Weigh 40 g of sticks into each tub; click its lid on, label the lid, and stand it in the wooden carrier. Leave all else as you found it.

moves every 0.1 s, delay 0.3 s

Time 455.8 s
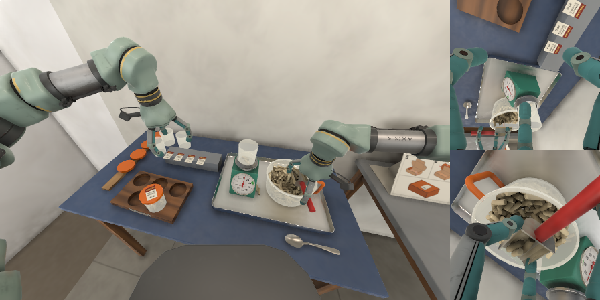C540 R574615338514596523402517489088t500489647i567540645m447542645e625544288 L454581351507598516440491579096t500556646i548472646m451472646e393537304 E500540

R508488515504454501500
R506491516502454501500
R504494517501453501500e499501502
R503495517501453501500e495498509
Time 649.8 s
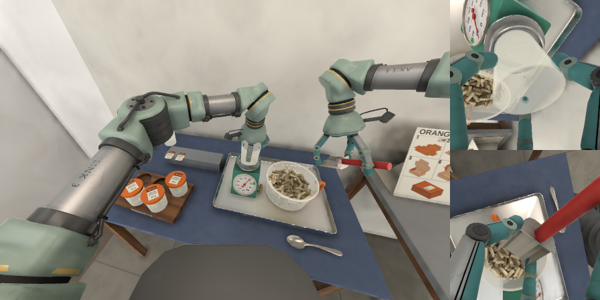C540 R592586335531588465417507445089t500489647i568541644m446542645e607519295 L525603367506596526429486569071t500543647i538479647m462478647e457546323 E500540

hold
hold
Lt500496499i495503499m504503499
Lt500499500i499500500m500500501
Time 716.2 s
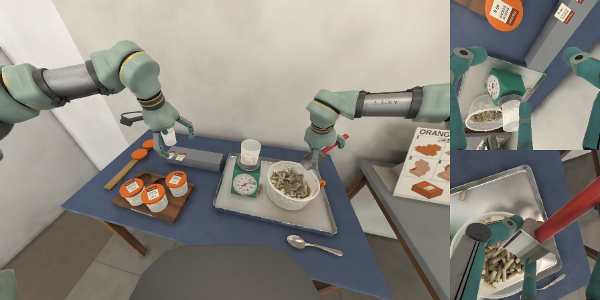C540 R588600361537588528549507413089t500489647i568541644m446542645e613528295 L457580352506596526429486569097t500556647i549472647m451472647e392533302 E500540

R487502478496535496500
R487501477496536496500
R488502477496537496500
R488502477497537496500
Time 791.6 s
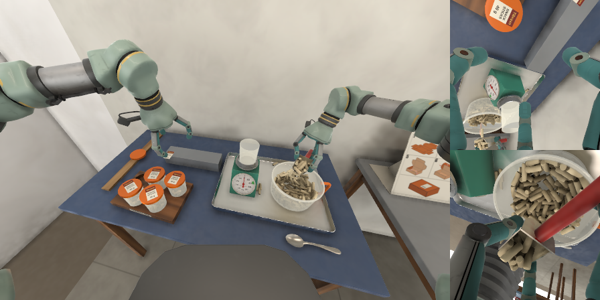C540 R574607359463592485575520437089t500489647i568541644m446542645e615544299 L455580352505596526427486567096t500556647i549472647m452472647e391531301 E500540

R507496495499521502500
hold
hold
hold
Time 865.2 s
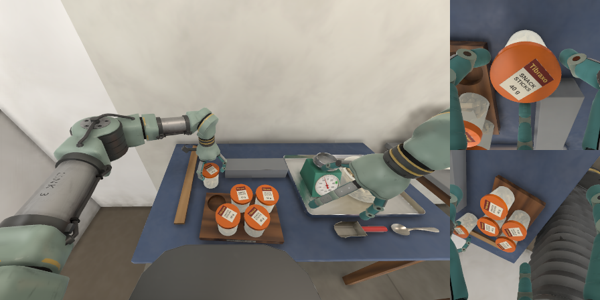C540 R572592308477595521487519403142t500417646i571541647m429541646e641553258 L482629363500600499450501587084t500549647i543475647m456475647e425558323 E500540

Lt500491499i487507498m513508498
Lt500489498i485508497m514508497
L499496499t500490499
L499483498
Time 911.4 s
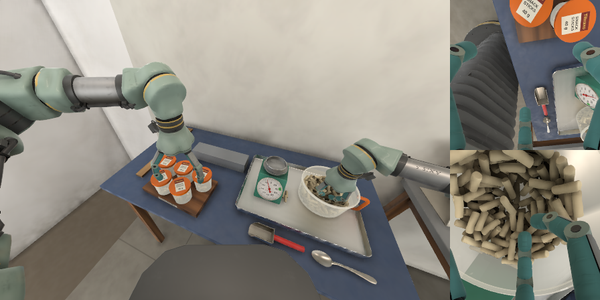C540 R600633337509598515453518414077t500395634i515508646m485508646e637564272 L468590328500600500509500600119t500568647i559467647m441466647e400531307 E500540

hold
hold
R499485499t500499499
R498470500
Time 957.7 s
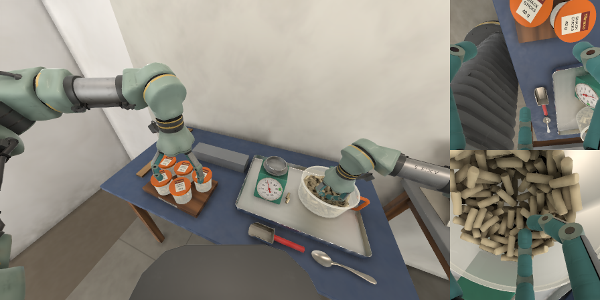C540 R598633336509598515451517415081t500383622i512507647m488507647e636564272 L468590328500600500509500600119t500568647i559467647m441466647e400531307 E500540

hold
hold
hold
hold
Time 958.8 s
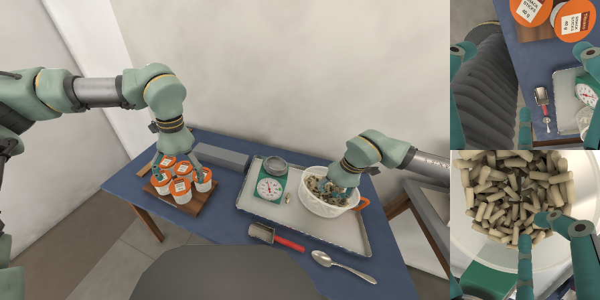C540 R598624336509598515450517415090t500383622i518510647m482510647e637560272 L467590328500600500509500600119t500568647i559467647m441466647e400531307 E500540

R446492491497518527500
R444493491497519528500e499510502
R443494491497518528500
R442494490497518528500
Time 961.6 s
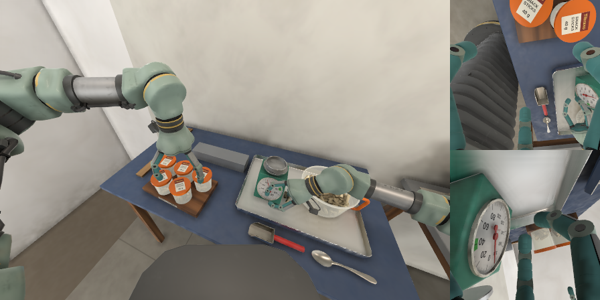C540 R545637333434573519429447454090t500383622i518511647m482510647e633581274 L468590328500600500509500600119t500568647i559467647m441466647e400531307 E500540

hold
hold
hold
R499500498
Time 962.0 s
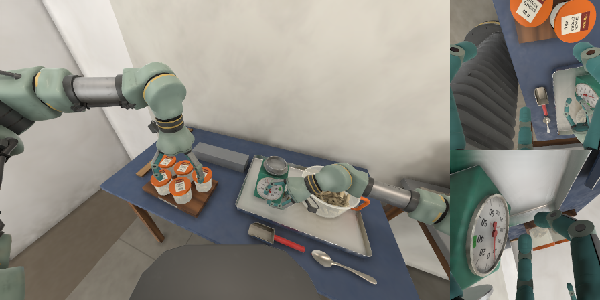C540 R544636334432571517431445454090t500383622i518511647m482510647e633582274 L468590328500600500509500600119t500568647i559467647m441466647e400531307 E500540

hold
hold
hold
hold
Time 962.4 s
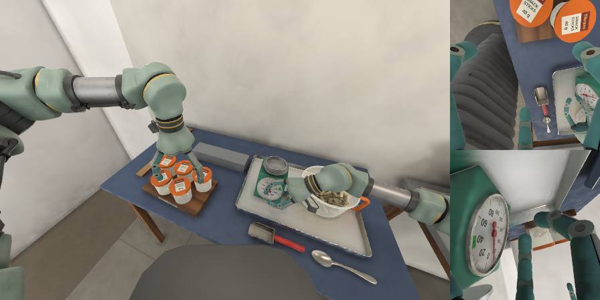C540 R544636334432571517431444454090t500383622i518511647m482510647e633582274 L468590328500600500509500600119t500568647i559467647m441466647e400531307 E500540

R503498500
R506498501
R508498505
R506499508
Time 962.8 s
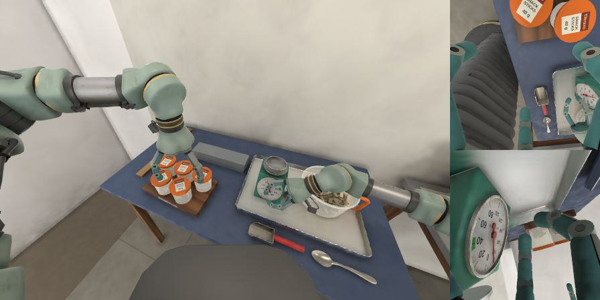C540 R544636334432571517431444454090t500383622i518511647m482510647e633582274 L468590328500600500509500600119t500568647i559467647m441466647e400531307 E500540

R505499512
R502498513
R497498513
R492498511
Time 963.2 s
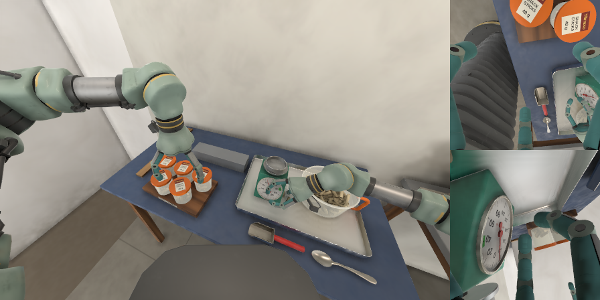C540 R546636335432571517431444454090t500383622i518511647m482510647e633581274 L468590328500600500509500600119t500568647i559467647m441466647e400531307 E500540

R490499502500499500500
R491498493
R493498485499498500500
R494498482499498500500
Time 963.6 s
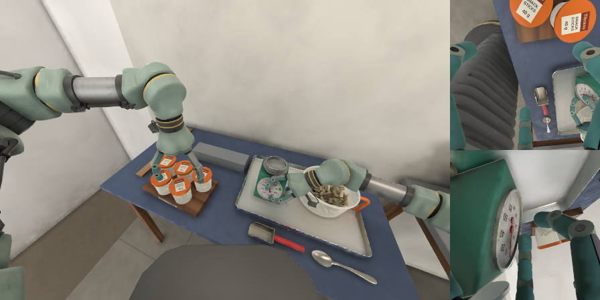C540 R546636340432571517431444454090t500383622i518511647m482510647e631582277 L468590328500600500509500600119t500568647i559467647m441466647e400531307 E500540

R494498482499497500500
R494498482499497500500
R494498483498497500500
R493498482498497500500
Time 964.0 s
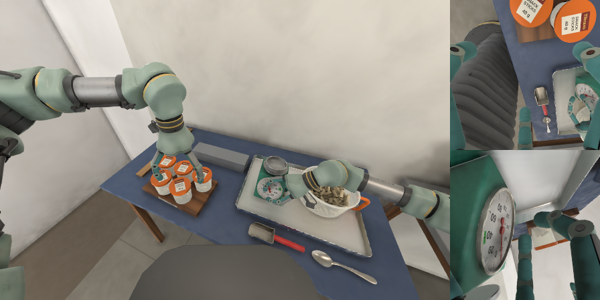C540 R543636337431571515432444453090t500383622i518511647m482510647e631582277 L468590328500600500509500600119t500568647i559467647m441466647e400531307 E500540

R493498482498497500500
R493498482499497500500
R494498483499497500500
R494498483499497500500
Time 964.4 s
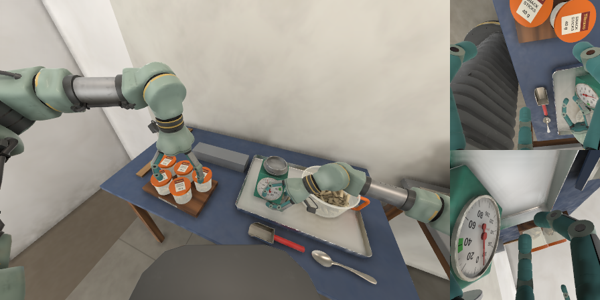C540 R542636331431571511434443452090t500383622i518511647m482510647e632582276 L468590328500600500509500600119t500568647i559467647m441466647e400531307 E500540

R494498483499497500500
R494498483
R495499488499498500500
R498497493
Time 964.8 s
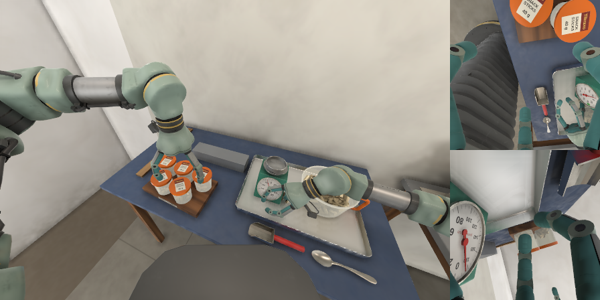C540 R540635325430571508435442450090t500383622i518511647m482510647e633582274 L468590328500600500509500600119t500568647i559467647m441466647e400531307 E500540

R501491497
R504482499
R506476499
R507476499500499498500
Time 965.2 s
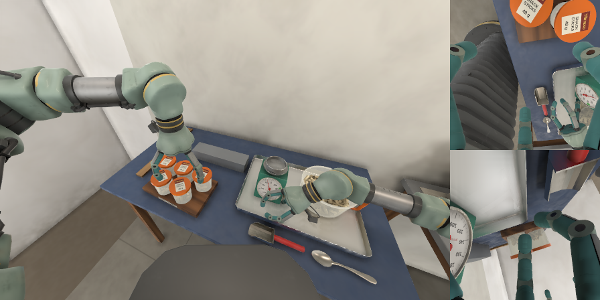C540 R538635321430571506436442449090t500383622i518511647m482510647e633582274 L468590328500600500509500600119t500568647i559467647m441466647e400531307 E500540

R510486503503495490500
R513497507505491482500
R515506511507487475500e488484529
R516509512507486472500
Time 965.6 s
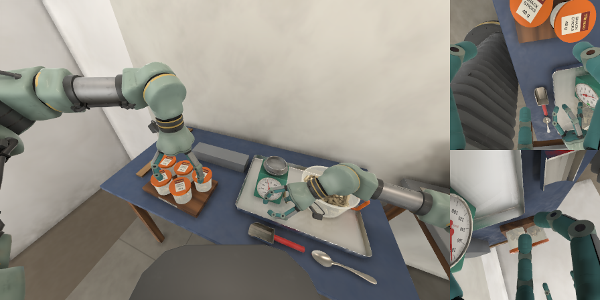C540 R540629321431572505436442449090t500383622i518511647m482510647e634579272 L468590328500600500509500600119t500568647i559467647m441466647e400531307 E500540

R516509512508485471500
R516509511508485471500
R516510510508485471500
R516510510508486471500
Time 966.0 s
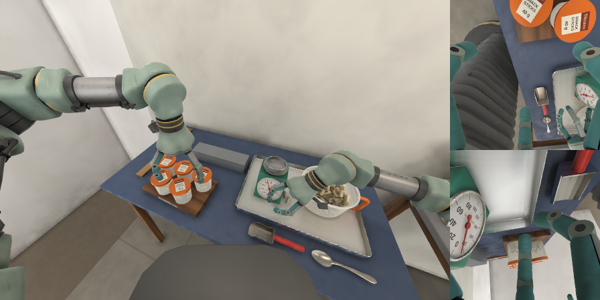C540 R546630324449586503432462437090t500383622i518511647m482510647e631574280 L468590328500600500509500600119t500568647i559467647m441466647e400531307 E500540

R516510510508486471500
R515509510508486473500
R511506507506490481500
hold
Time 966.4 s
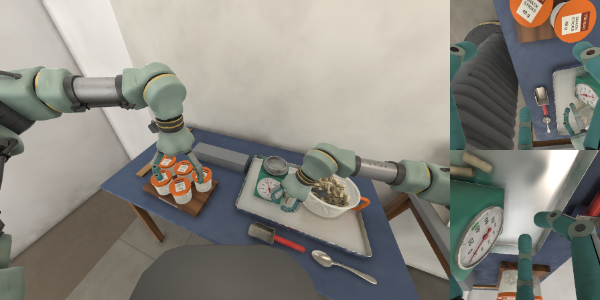C540 R552634328480598505436491423090t500383622i518511647m482510647e625569290 L468590328500600500509500600119t500568647i559467647m441466647e400531307 E500540

R502500500501499497500
hold
hold
R493496498498506508500
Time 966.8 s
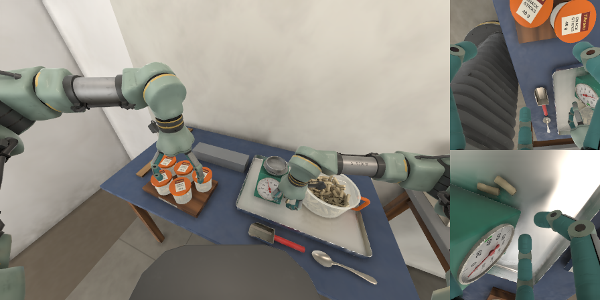C540 R558637331503599512447512416090t500383622i518511647m482510647e619565297 L468590328500600500509500600119t500568647i559467647m441466647e401531307 E500540

R487493498496512515500
R483490498495516522500
R484489499494517523500
R486488500494518524500
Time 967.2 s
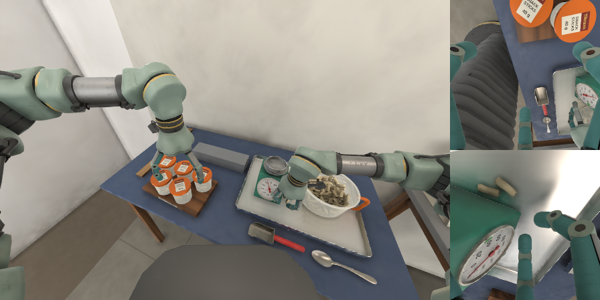C540 R557637331502599511446511417090t500383622i518511647m482510647e619565297 L468590328500600500509500600119t500568647i559467647m441466647e400531307 E500540

R488488501494518524500
R490487502494518524500
R492489502495517523500
R493497502498516521500
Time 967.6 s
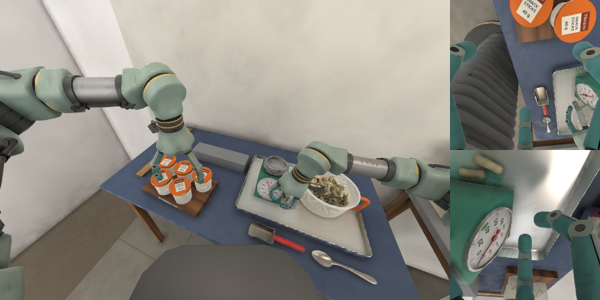C540 R551634331479597506431489429090t500383622i518511647m482510647e624570291 L468590328500600500509500600119t500568647i559467647m441466647e400531307 E500540

R494506501502515519500e513514475
R494513500505514518500e513515473
R495514500506513517500e511516474
R497512499505509512500
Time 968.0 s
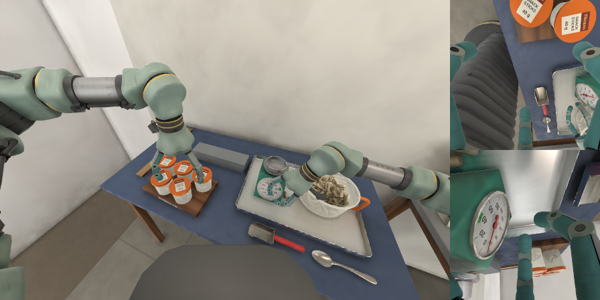C540 R547631332454589508424466445090t500383622i518511647m482510647e629575283 L468590328500600500509500600119t500568647i559467647m441466647e400531307 E500540

R498509499
R499507499
R499507499
R499507499
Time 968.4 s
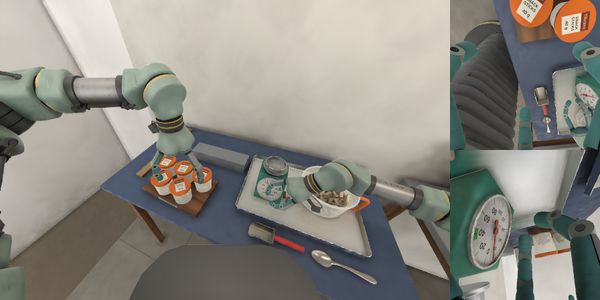C540 R545635333440578520424453455090t500383622i518511647m482510647e633580275 L468590328500600500509500600119t500568647i559467647m441466647e400531307 E500540

R499506498
R499504498
hold
hold
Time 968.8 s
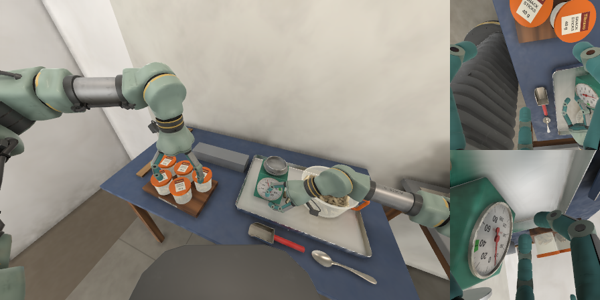C540 R545638333439576522424452455090t500383622i518511647m482510647e633582273 L468590328500600500509500600119t500568647i559467647m441466647e400531307 E500540

hold
R498497500499500502500t500501501
R496495500499499504500
R495494500499498505500t500501502
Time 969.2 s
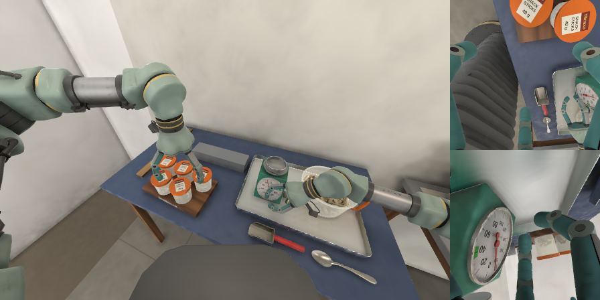C540 R545639333439576522424453455090t500383622i518511647m482510647e633582274 L468590328500600500509500600119t500568647i559467647m441466647e400531307 E500540

R494494500499497505500
R494494500499497505500t500502502
R495494500498498505500t500501500
R500495500499498504500t500498498
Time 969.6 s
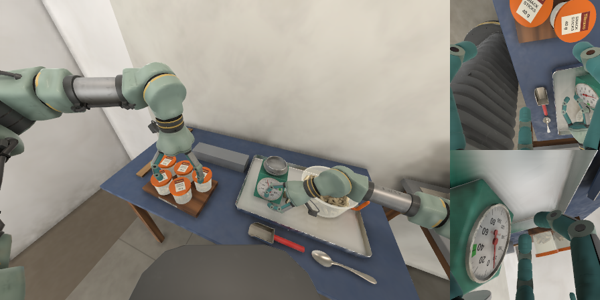C540 R544638333436574520427449455089t500383622i518511647m482510647e633583274 L468590328500600500509500600119t500568647i559467647m441466647e400531307 E500540

R505497501
R507498505
R507499510t500501500
R506498514
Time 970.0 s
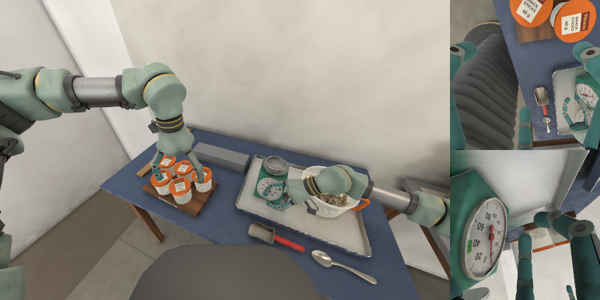C540 R543637333432571517431445454089t500384624i518511647m482510647e633583274 L468590328500600500509500600119t500568647i559467647m441466647e400531307 E500540

R504499515t500501501
R498499514t500496496
R492499512t500495496
R490499504499500500500t500499499
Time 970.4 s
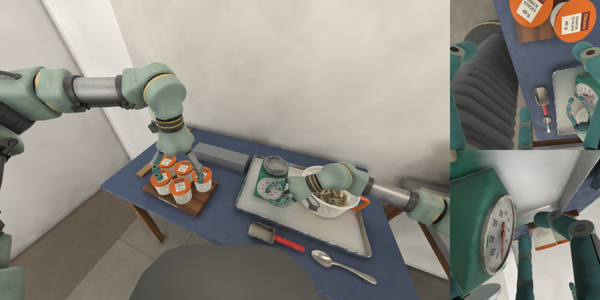C540 R546636337432571517431445453086t500388627i518511647m482510647e632583274 L468590328500600500509500600119t500568647i559467647m441466647e400531307 E500540

R491498494499499500500t500501501
R494498487499498500500t500503503
R495498484499497500500t500502502
R495498484t500500501
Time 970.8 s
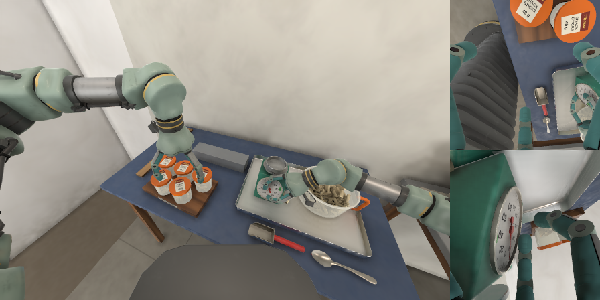C540 R544637340432571517431445454090t500383622i518511647m482510647e630584277 L468590328500600500509500600119t500568647i559467647m441466647e400531307 E500540

R495498484499498500500t500499499
R494498485499498500500t500499499
R494498485498497500500
R494498485t500499499
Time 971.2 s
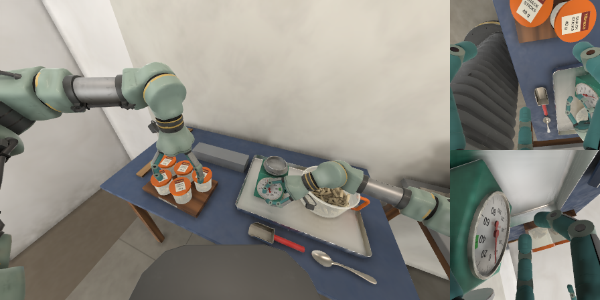C540 R542636335431571514432444452089t500384624i518511647m482510647e631584277 L468590328500600500509500600119t500568647i559467647m441466647e400531307 E500540

R494498485499497500500
R495498485499498500500
R495498485499497500500
R495499485t500501501
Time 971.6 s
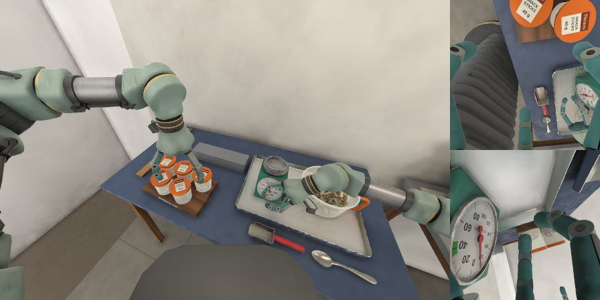C540 R541636330431572511433443451089t500383623i518511647m482510647e632584276 L468590328500600500509500600119t500568647i559467647m441466647e400531307 E500540

R494499485499497500500
R494498485
R495498485498498500500t500500499
R496498489
